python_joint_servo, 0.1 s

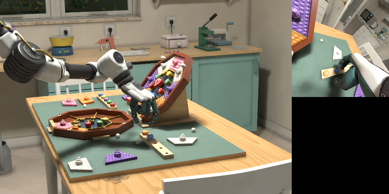R joints -4 45 81 9 -72 83, 348 -625 869, 0 0 -100, 19 -98 0, 35, tips 15 22 124, 24 72 125, 6 72 126, -10 40 66, -21 39 60. Torso joints 446. Base. Camera -989 -1455 1331, 83 51 -24, 52 -85 -2
arm.servo_j([-0.075, 0.794, 1.418, 0.153, -1.248, 1.440])
arm.gripper.move(0.035)
arm.move_thumb(0.015, 0.022, 0.124)
arm.move_index(0.024, 0.072, 0.125)
arm.move_middle(0.006, 0.072, 0.126)
arm.move_ring(-0.010, 0.040, 0.066)
arm.move_little(-0.021, 0.039, 0.060)
torso.move(0.446)
base.move(0.000, 0.000, 0.000)

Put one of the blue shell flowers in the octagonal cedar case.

arm.servo_j([-0.033, 0.774, 1.279, 0.137, -1.142, 1.400])
arm.move_ring(-0.010, 0.040, 0.065)
